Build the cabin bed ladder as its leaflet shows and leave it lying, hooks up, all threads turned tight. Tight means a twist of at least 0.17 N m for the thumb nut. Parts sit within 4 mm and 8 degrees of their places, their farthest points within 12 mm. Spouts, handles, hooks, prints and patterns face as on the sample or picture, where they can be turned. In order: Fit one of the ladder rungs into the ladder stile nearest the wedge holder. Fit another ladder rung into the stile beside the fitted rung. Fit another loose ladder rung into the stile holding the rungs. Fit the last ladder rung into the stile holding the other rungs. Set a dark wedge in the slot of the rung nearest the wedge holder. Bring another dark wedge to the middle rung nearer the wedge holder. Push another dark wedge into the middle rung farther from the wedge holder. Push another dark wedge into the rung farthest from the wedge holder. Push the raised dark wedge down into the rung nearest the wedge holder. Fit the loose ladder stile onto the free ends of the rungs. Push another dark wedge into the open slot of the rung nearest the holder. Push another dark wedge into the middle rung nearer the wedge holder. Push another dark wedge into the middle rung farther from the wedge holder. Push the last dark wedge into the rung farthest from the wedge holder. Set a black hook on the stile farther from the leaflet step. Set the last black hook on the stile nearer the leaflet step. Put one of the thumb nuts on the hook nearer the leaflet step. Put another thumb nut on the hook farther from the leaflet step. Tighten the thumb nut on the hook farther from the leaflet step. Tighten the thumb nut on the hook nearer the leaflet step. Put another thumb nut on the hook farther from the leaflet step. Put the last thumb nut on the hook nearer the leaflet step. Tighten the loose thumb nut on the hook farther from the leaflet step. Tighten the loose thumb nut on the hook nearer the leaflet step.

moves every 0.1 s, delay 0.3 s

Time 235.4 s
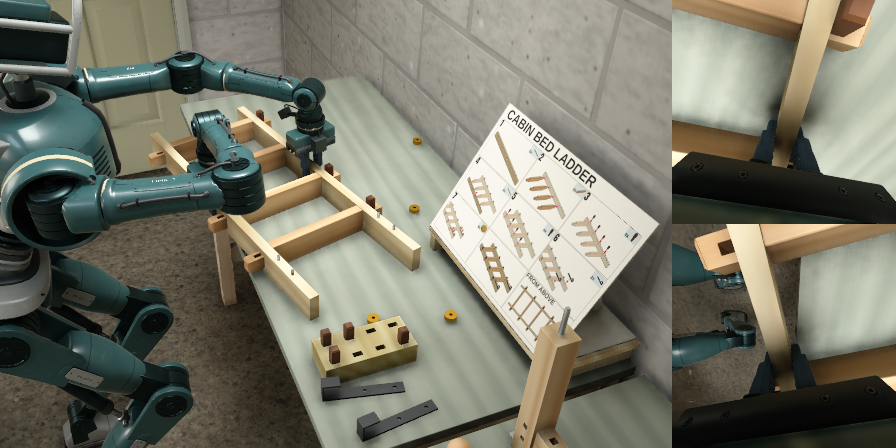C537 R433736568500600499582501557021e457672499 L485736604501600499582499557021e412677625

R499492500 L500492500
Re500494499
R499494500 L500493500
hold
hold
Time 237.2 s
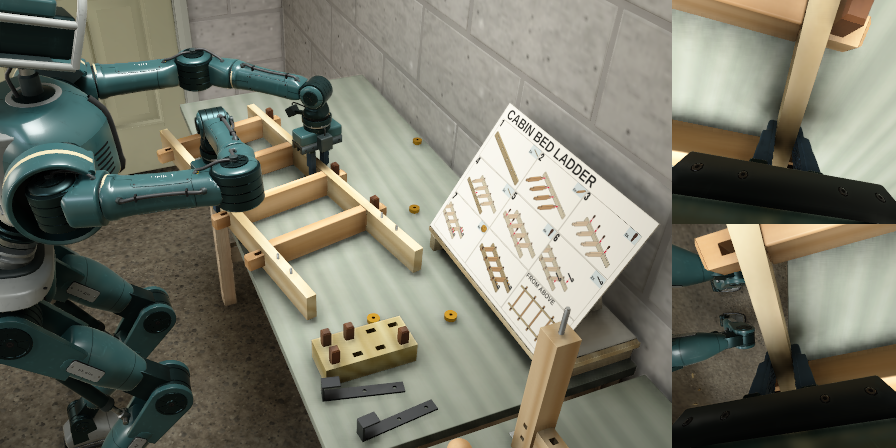C537 R435734569501600499584500554021e457670499 L489734603501600499585499553021e416676627

L499495500501500501500 B501502498
B502502497
B502502497
B501502497
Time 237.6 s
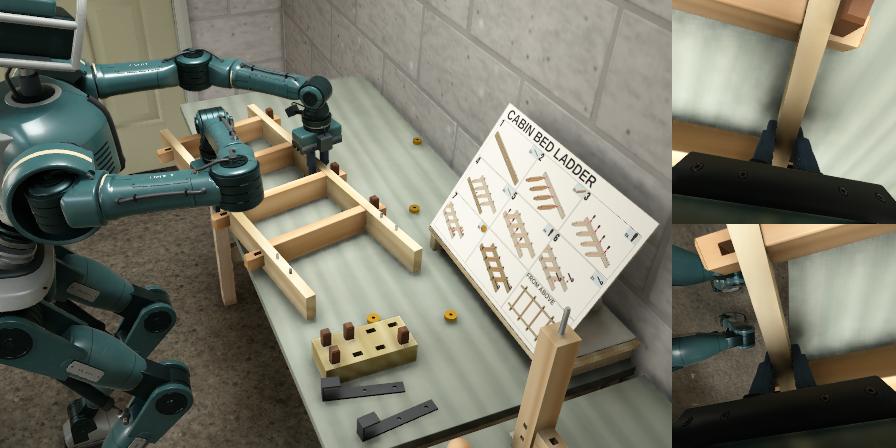C537 R435734570501600499584500554021e456670499 L489734603501600499585499553021e416676627

B501502496
B502503496
L499496500 B502503496
B502503495
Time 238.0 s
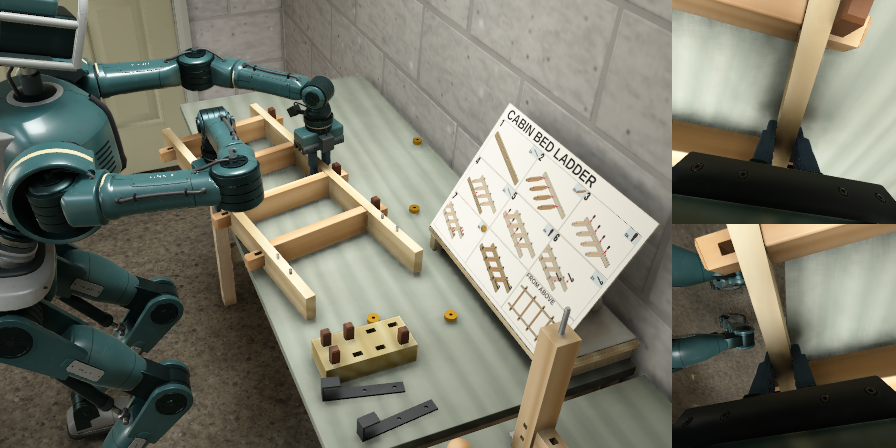C537 R436734570501600499585500553021e456670499 L490734603501600499585499552021e417676627

B502503495
B502504494
B502504494
B503504494
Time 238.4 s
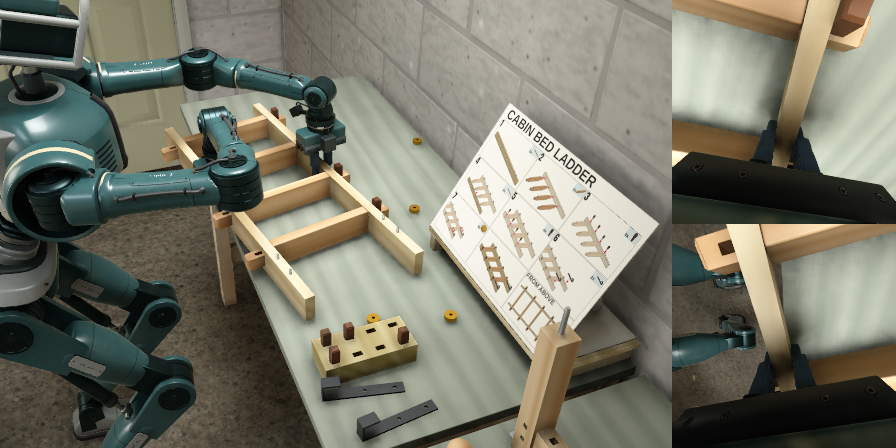C537 R437734570501600499586500551021e456670499 L491734602501600499586499551021e419676627

B503504494
B503504494
B502504494
B502504494
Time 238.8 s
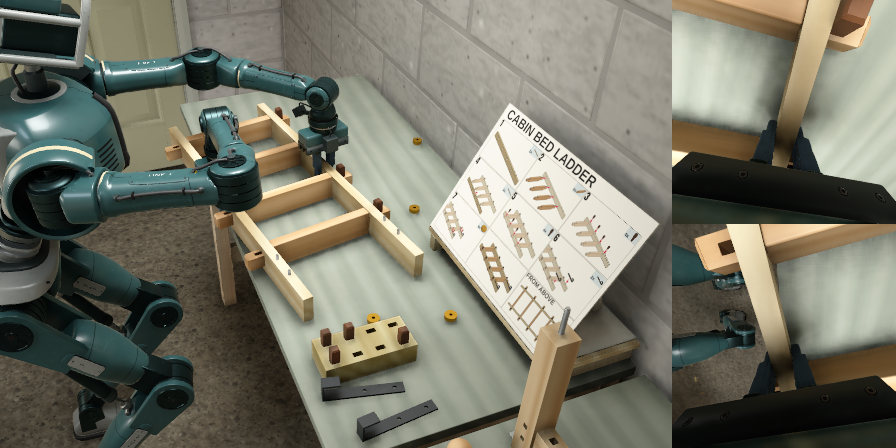C537 R438734570501600499587500550021e456670499 L492734602501600499587499549021e421676628

B503505493
B503505493
B503505493
B503504493
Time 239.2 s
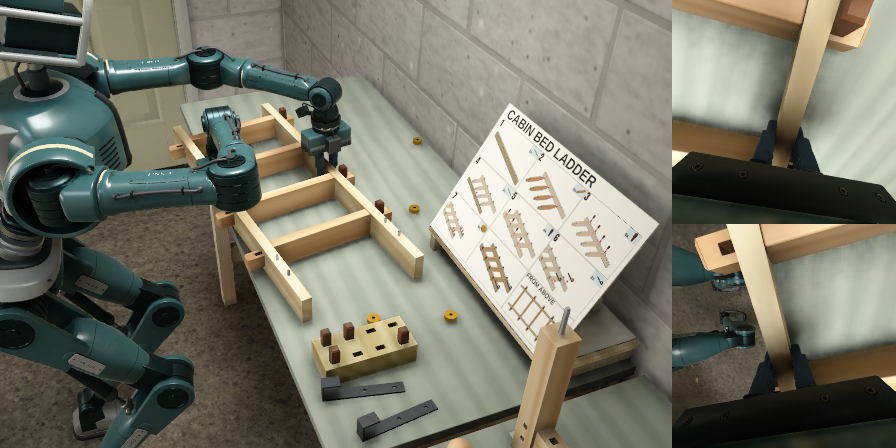C537 R439734571501600499588500548021e455670499 L494734601501600499588499548021e423676629

B503504493
B503504494
B503505494
B502505494
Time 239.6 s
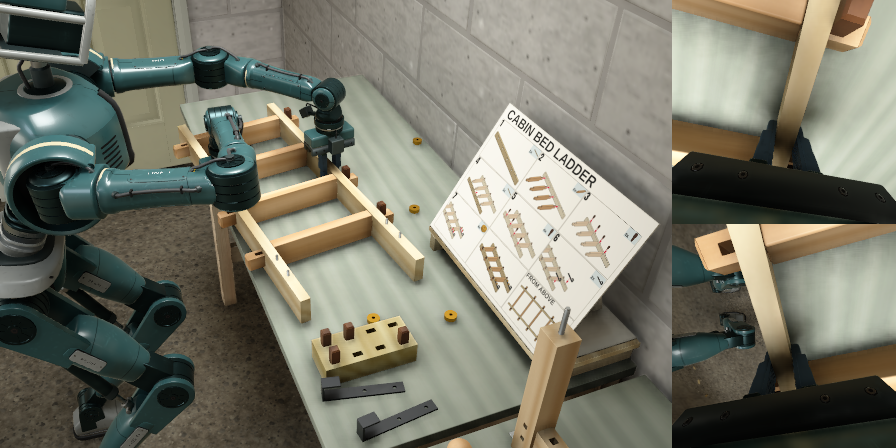C537 R440734571501600499589500546021e455670499 L496734600501600499589499546021e425676630

B502504494
B503504494
B503504494
B502504494
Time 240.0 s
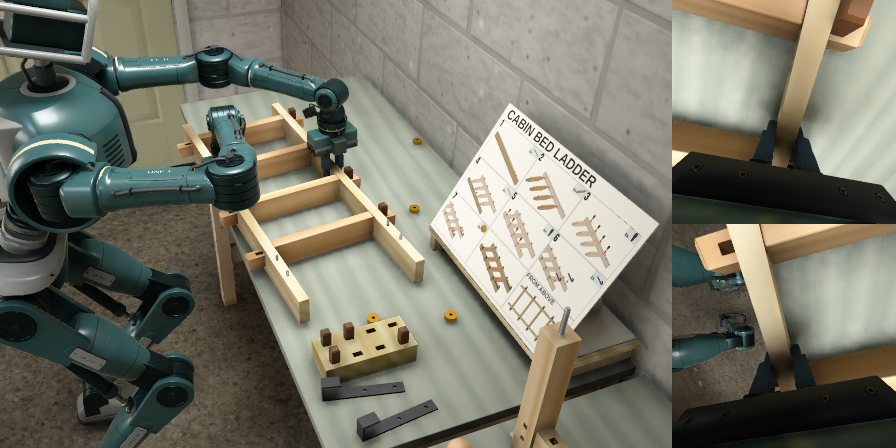C537 R441735572501600499590500545021e455670499 L497734600501600499590500544021e428676630

B502503494
B502503495
B502503495
B502503495
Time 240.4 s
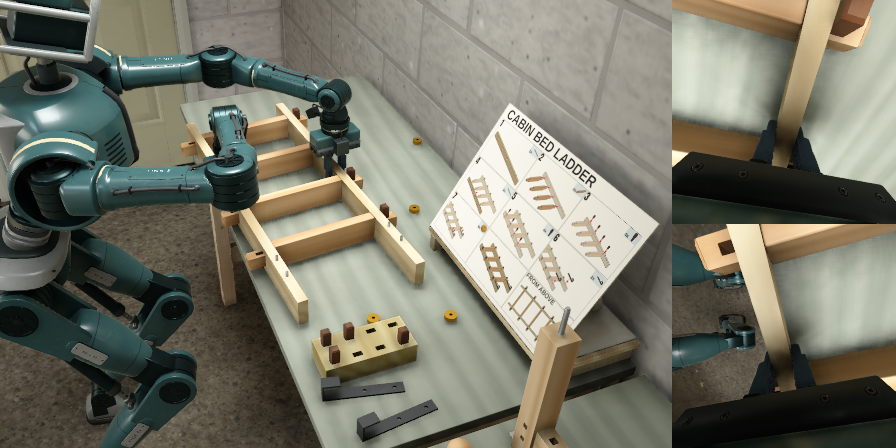C537 R442734572501600499590500543021e454670499 L499734599501600499591500543021e430676631

B502503496
B502503497
B501502497
B501502497
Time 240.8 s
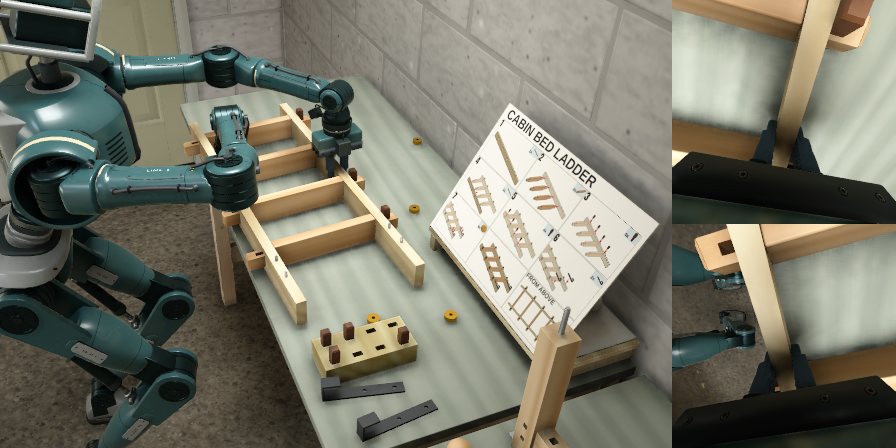C537 R443734572501600499591500541021e454670499 L500734598501600499591499541021e432676631

B501502497
hold
B501501498
hold
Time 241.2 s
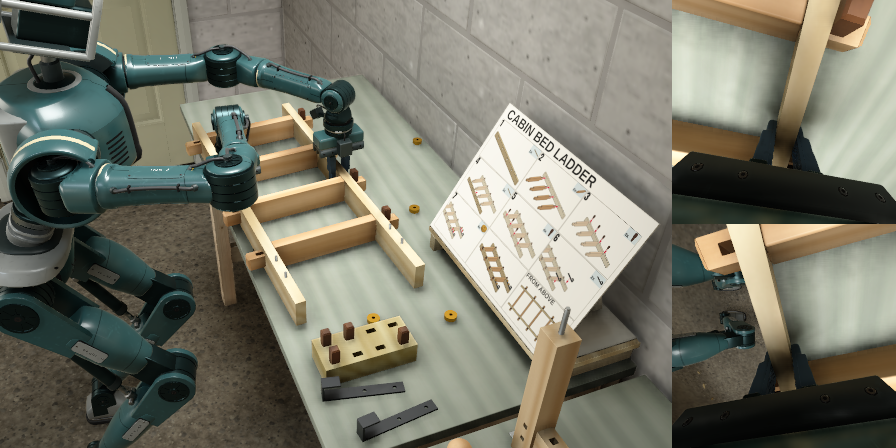C537 R443734572501600499591500541021e454670499 L501734598501600499592499540021e433676632

hold
B500501499
B503505493
B508512483
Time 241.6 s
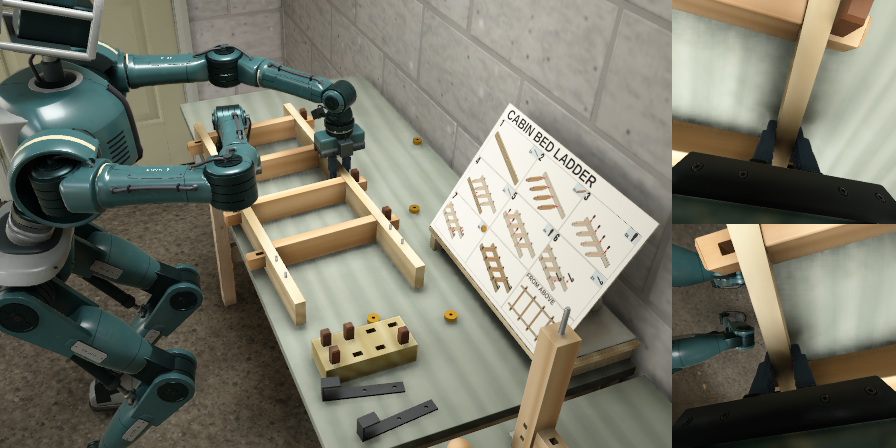C537 R444735573501600499592500540021e454670499 L501734598501600499592500540021e433676632

B511516476
R499497500500500500500 B510515477
B505508487
hold
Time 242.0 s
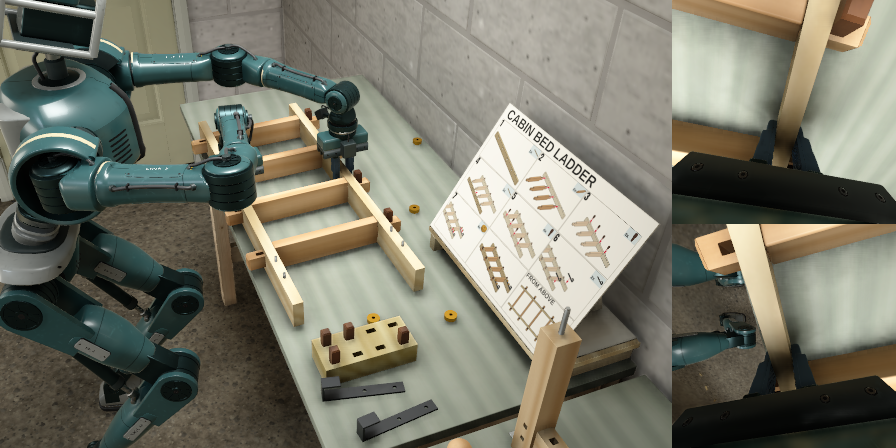C537 R446734573501600499593500537021e453670500 L504734596501600499593499537021e436676632

hold
R499496500
hold
hold
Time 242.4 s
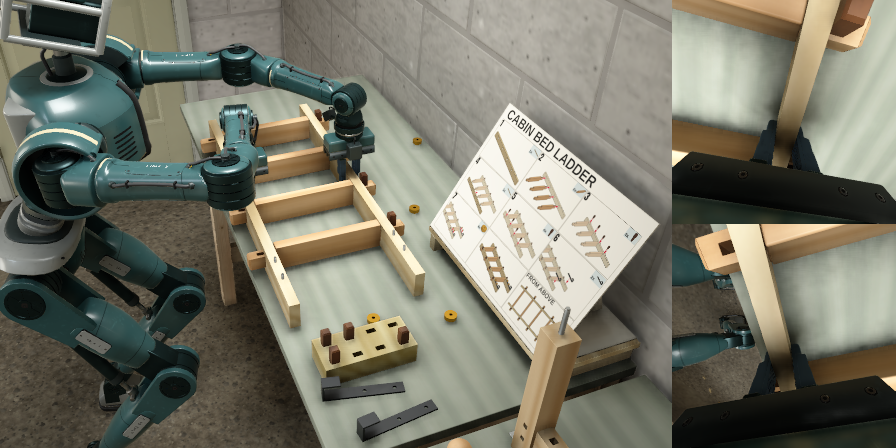C537 R447734573501600499594500534021e453670500 L507734594501600499594499534021e441676633

R499502500 L499501500
R499505500 L499505500
R499503500 L499503500
hold
hold
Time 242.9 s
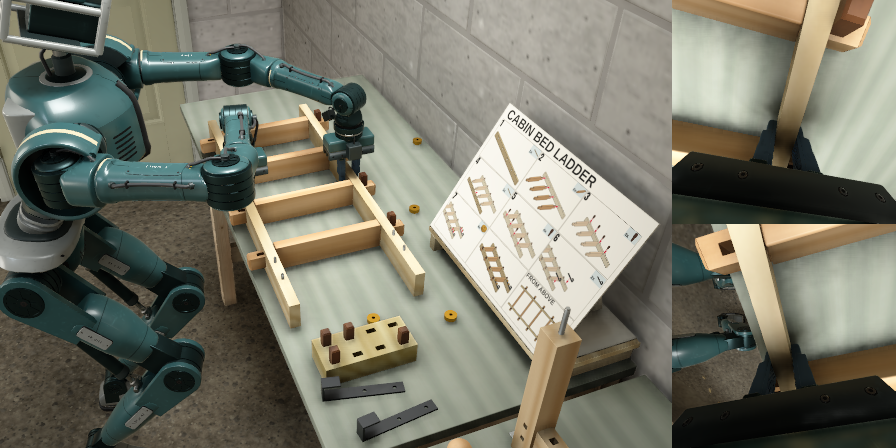C537 R447735573501600499594500534021e453671500 L507735594501600499594499534021e441676633

hold
hold
R500498500 L500497500
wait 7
R499500500500500500518 L499500500500500500518
hold
hold
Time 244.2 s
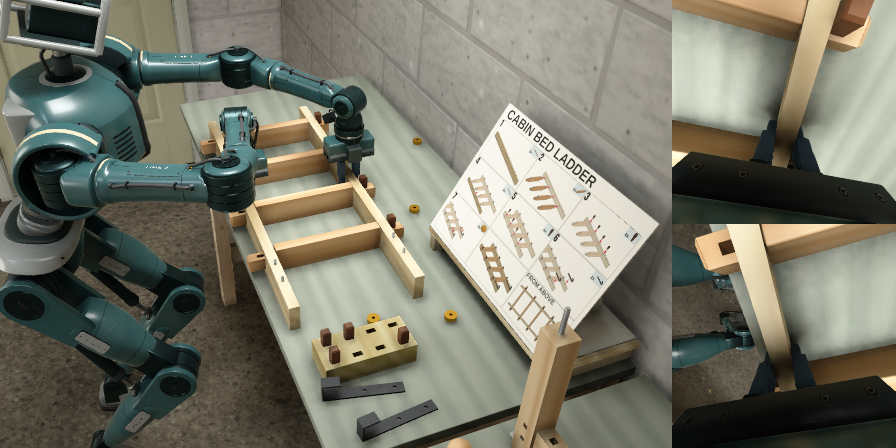C537 R447736573500600499594500534021e453671500 L507736594500600499594500534021e441677632

L500501500
hold
hold
hold
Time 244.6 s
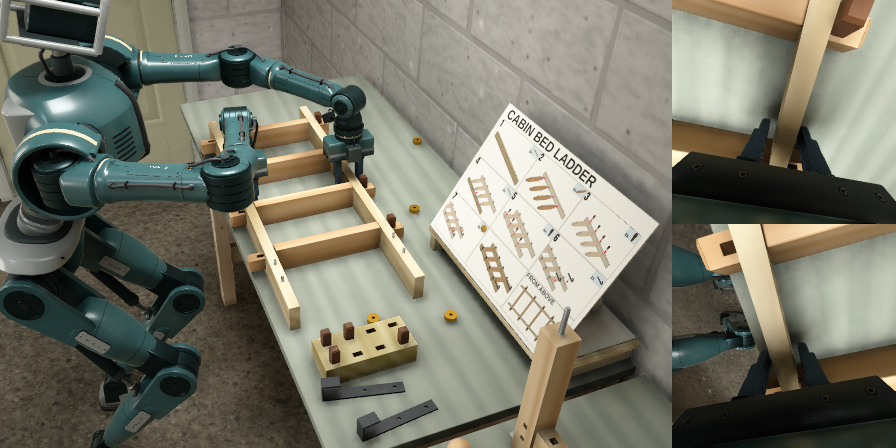C537 R447736573501600499594500534039e453671500 L507736594501600499594500534039e441677633

hold
R500489500 L500491500
R501477498500500500492 L500480500
R503466492500503500500 L499468500
R506460485500506500500 L499462500
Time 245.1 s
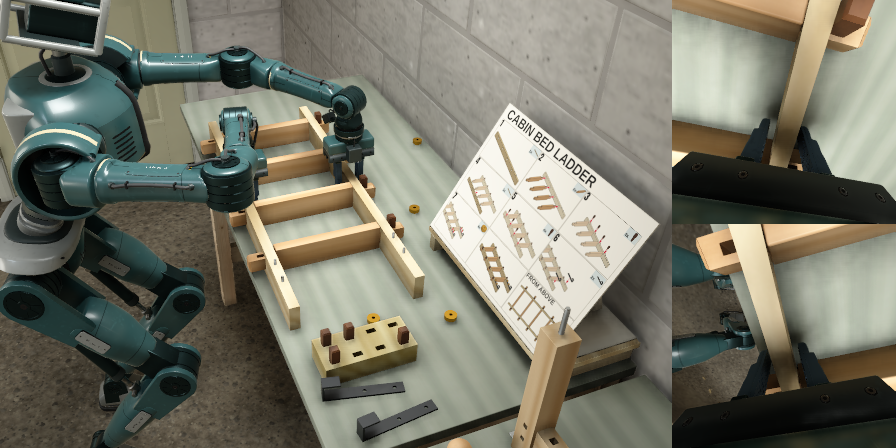C537 R447735573500600499594500534039e453671500 L507736594500600499594500534039e441677632

R512468472500510500500 L500466500
R517480460500514500500 L500477500
R519490454500517500500e484494457 L500489500500500500500
R520495453500518500500
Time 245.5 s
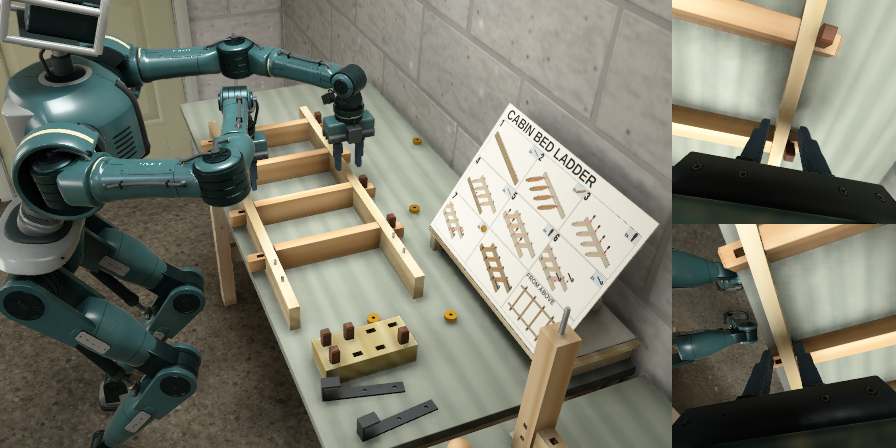C537 R449720568501600499596499528031e451665495 L506721595501600499594500534039e441671633

R520498454500517500500
R521499453500517500500
R520499453499517500500
R520500452499518500500 L500500500
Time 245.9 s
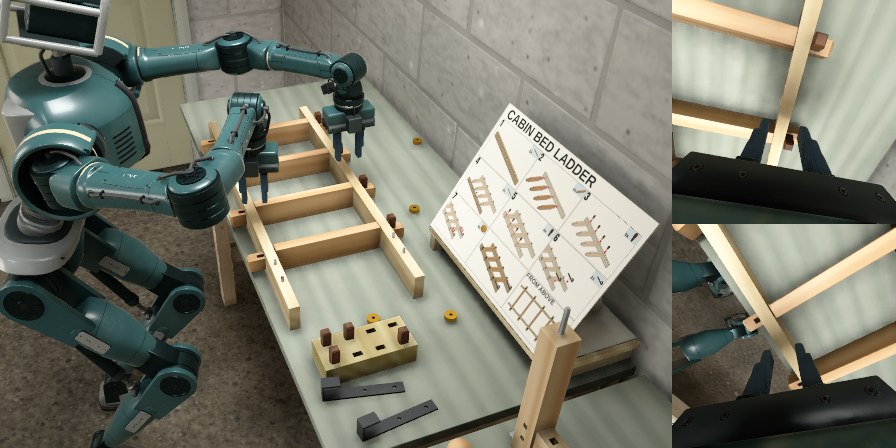C537 R458716548501600500600499502031e445662477 L506717595501600499594499534039e441668632

R520500453500518500500e477503472
R520499453500517500500e478501476
R520499453500517500500e480503480
R520500453500517500500e482505483
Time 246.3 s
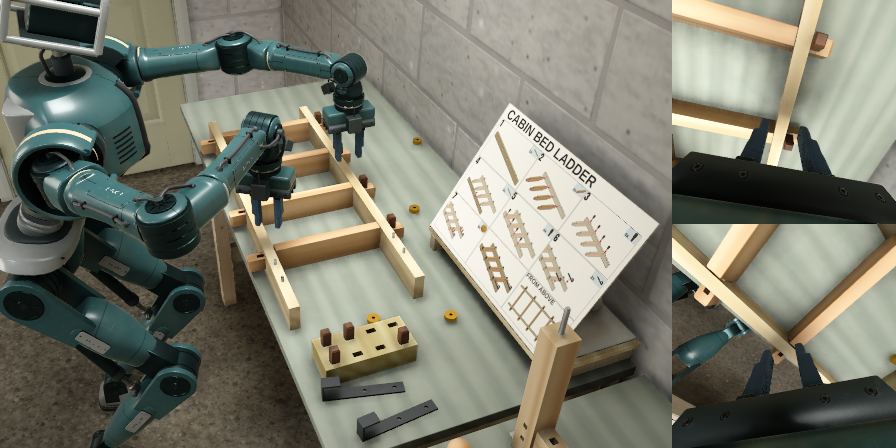C537 R467716527500600500597500475031e435665461 L506717595501600499594500534039e441668632

R520500453500517500500e484504486
R521499453499517500500e485502488
R521499453499517500500e488501491
R520499453500517500500
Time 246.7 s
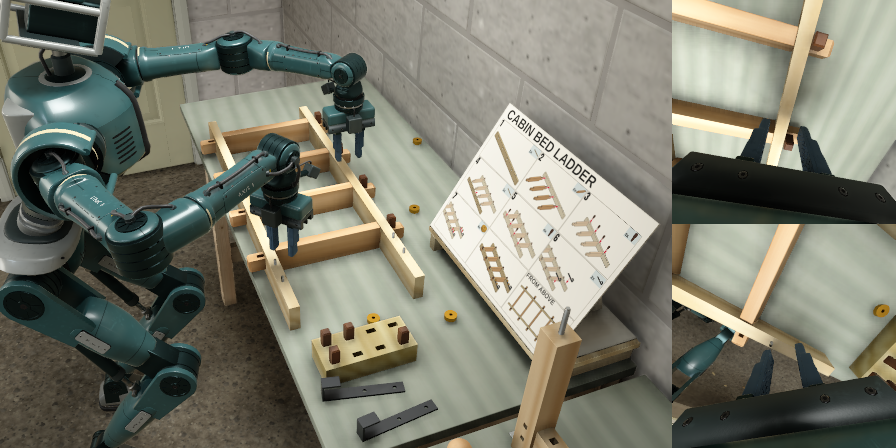C537 R475716506500600501587500451031e426667452 L506717595501600499594500534039e441668632

R520499453500517499500
R520500453499518499500
R520500454499517500500
R520500454500517500500
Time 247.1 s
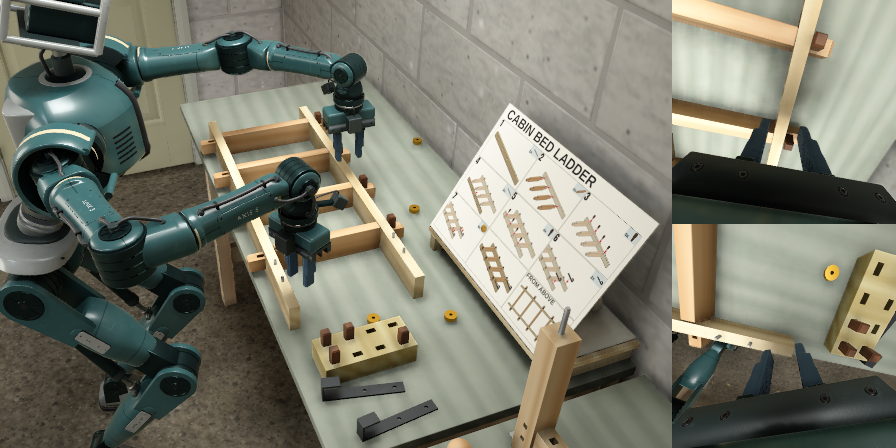C537 R485715485500600501571501429031e420668448 L506717595501600499594500534039e441668632

R520500454500517499500
R519501457499516499500e507497506
R514506468499512500500
R509508481500507500500
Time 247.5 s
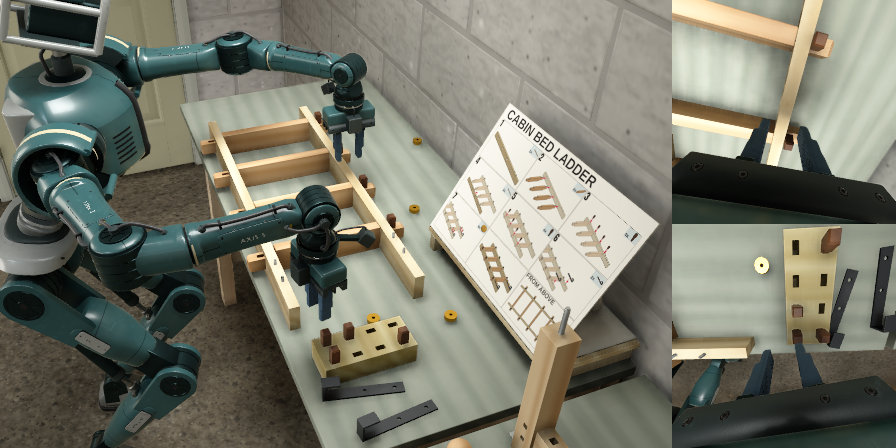C537 R493715464500600501549501413031e420669447 L506717595501600499594499534039e441668632

R504507491
R502502498499501499500
R501500501499500499500
hold
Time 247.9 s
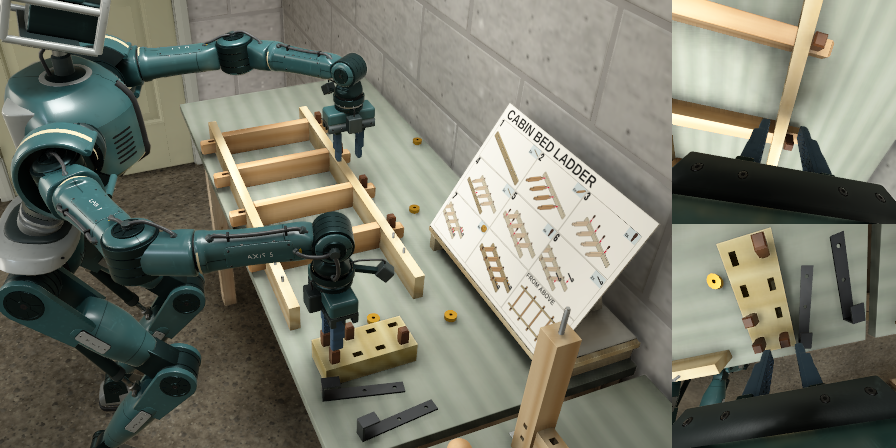C537 R498718451500600501535501406031e424669450 L506717595501600499594500534039e441668632

hold
R501508501
R502516502
R502518502
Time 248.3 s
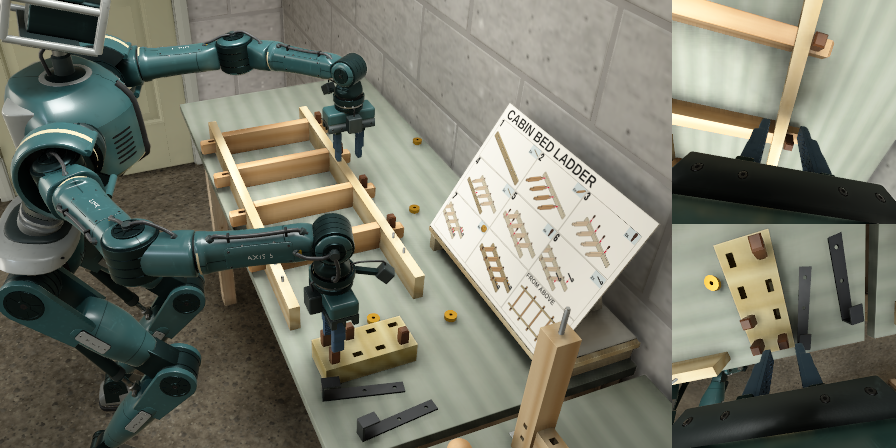C537 R499718451501600500535500406031e424669450 L506717595501600499594500534039e441668632

R501515501
R500509501
R500503500
hold
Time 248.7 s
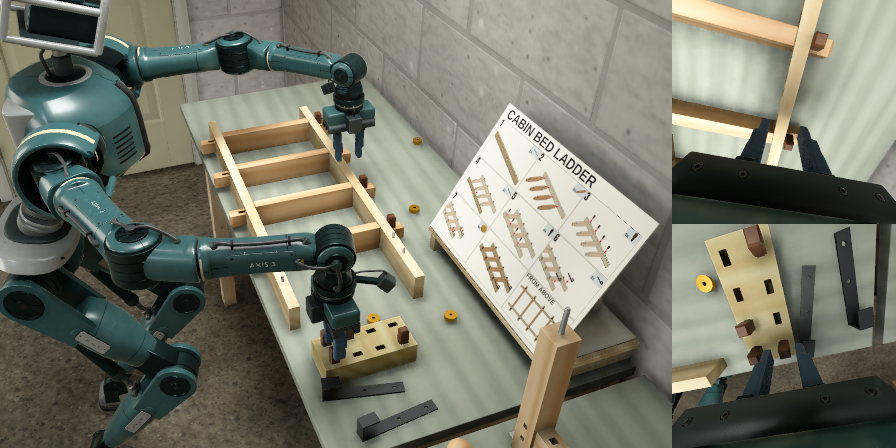C537 R499724452501600500535500406031e424671450 L506717595501600499594500534039e441668632

R500500500500500500469
hold
hold
hold
hold
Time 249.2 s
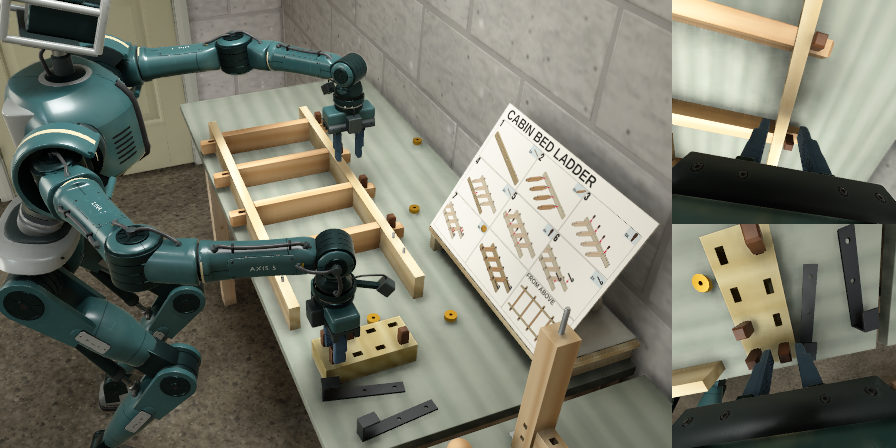C537 R499726452501600500535500406026e424672450 L506717595501600499594500534039e441668632

hold
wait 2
R500488500
R499474500
R498461502
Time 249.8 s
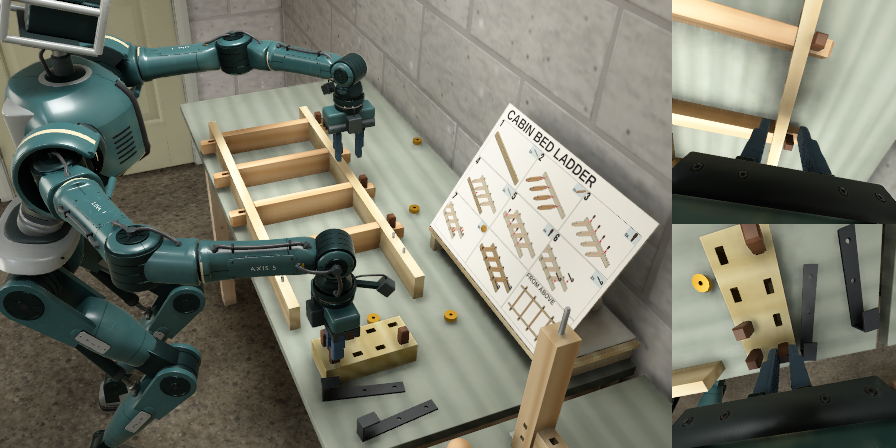C537 R499726452501600500535500406014e424672450 L506717595501600499594500534039e441668632

R496455506e500482502
R489461519
R482472533
R477485541
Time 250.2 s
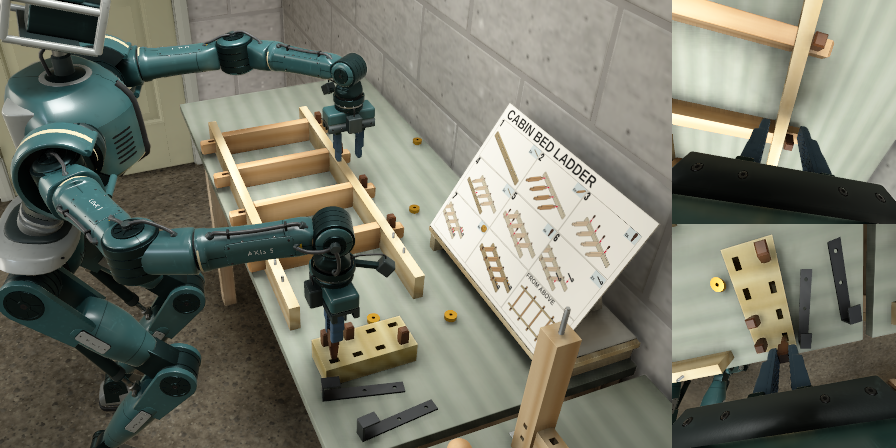C537 R499713453501600501535500406014e424669450 L506717595501600499594500534039e441668632

R475493545
R475498546
R474500546501501501500e495498497
R474501547
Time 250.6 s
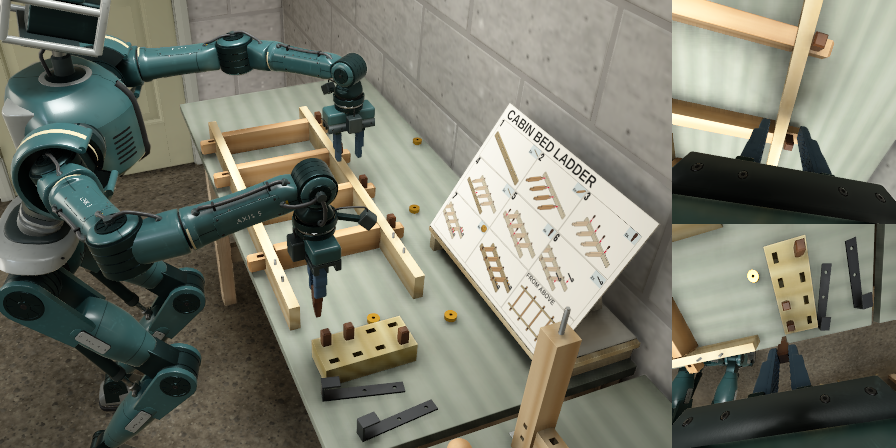C537 R491702468501600500535499406014e420664448 L506717595501600499594500534039e441668632

R474501547
R475501547
R475502547
R474501547e511492510
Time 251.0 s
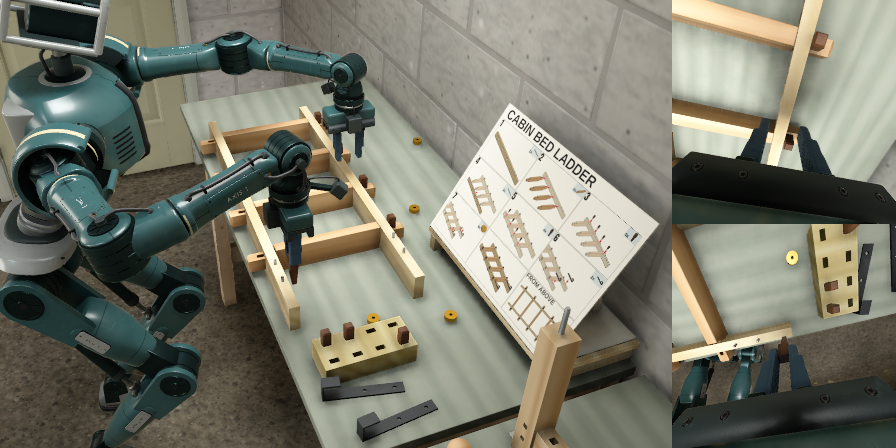C537 R479702488501600500534499406014e418664447 L506717595501600499594500534039e441668632

R475502546
R477508544
R480515538
R487519524
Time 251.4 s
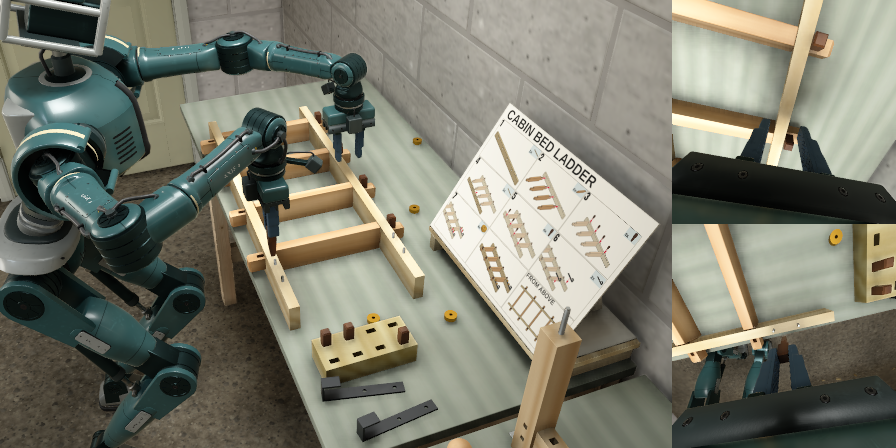C537 R468702508501600500534500406014e422662450 L506717595501600499594500534039e441668632

R494520510
R498513503
R500504500500501500500
hold
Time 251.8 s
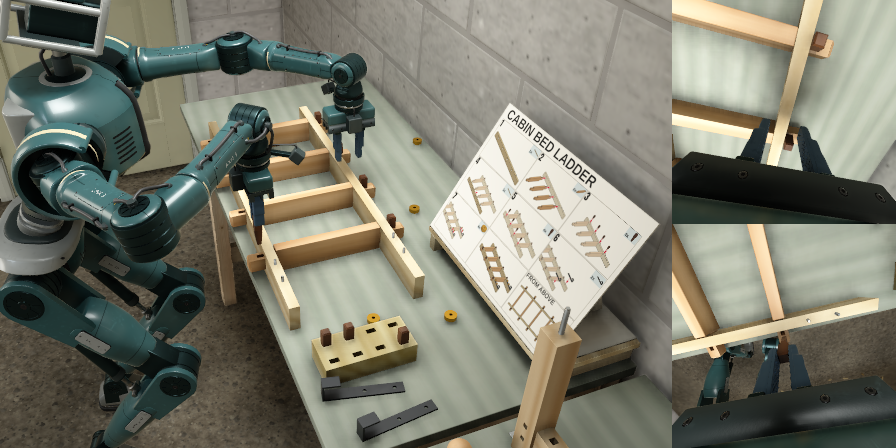C537 R461709522500600500534500406014e428662455 L506717595501600499594500534039e441668632

hold
hold
R501505500
R501511500
R501512500501500500500
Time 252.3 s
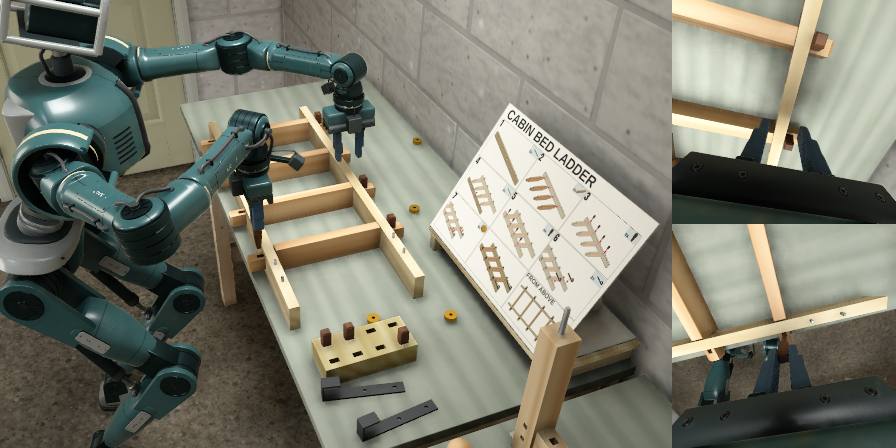C537 R461711522500600500533500406014e428663455 L506717595501600499594500534039e441668632

R500511500
R500512500
R500512500
R500513499
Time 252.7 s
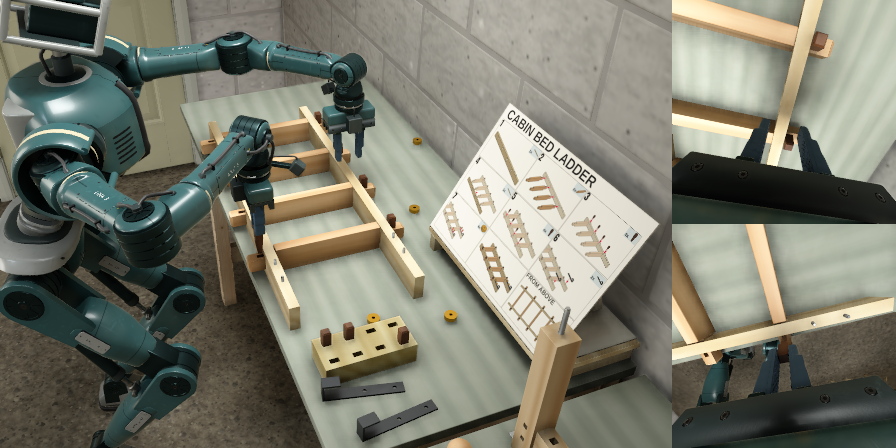C537 R461715522500600501533500406014e428664455 L506717595501600499594500534039e441668632

R500516499e500502500
R500515499
hold
hold
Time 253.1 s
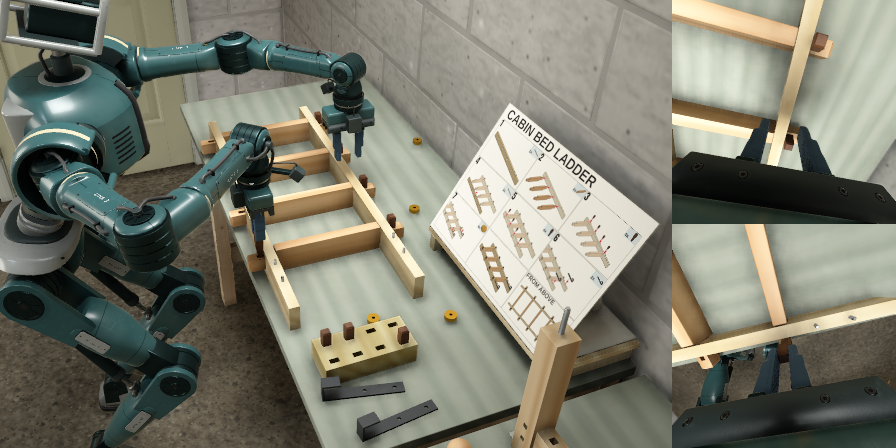C537 R461718522501600501533501406014e428665454 L506717595501600499594499534039e441668632

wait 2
R500507499
R500501499500500500512
R499500500
hold
